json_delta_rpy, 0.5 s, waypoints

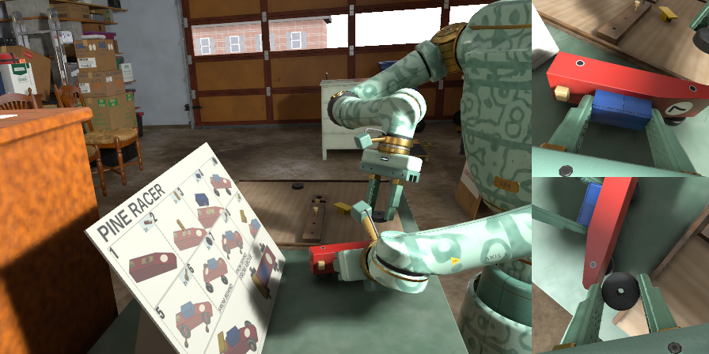R 454 -43 843, 32 12 -94, 32 -95 -1, 36. L 554 21 783, -19 -85 -49, -97 23 -1, 54. Base. Camera 939 605 1175, -34 -89 -30, -93 37 -6

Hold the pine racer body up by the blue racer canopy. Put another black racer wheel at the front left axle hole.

{"right": {"position": {"x": -5.0, "y": 29.1, "z": -7.8}, "rotation": {"roll": 0.5, "pitch": -0.2, "yaw": 2.5}, "grip": 0.24}, "left": {"position": {"x": -0.2, "y": 0.9, "z": -3.1}, "rotation": {"roll": -0.2, "pitch": -0.2, "yaw": 0.1}, "grip": 0.40}, "base": {"forward": 0.1, "left": 0.0, "turn_left": 0.0}}
